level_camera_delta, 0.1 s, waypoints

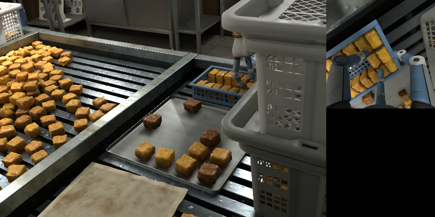R 234 523 1002, 21 97 -14, -9 -12 -99, 56, tips 0 -38 146, 30 17 145, -31 18 146. Base. Camera 590, -5 51 86, 100 10 0

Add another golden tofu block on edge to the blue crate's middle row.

R500501500499500499501t500499500i499500500m499501500 B500500500
